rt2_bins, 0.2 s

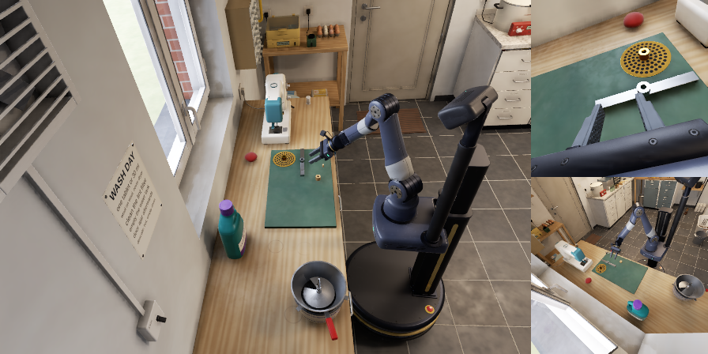R 490 -264 95, 79 6 -61, 7 -100 0, 48. Base. Camera 374 1144 1371, 19 -69 -70, -98 -16 -10

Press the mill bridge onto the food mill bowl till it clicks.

0 132 106 122 128 124 132 143 128 128 128
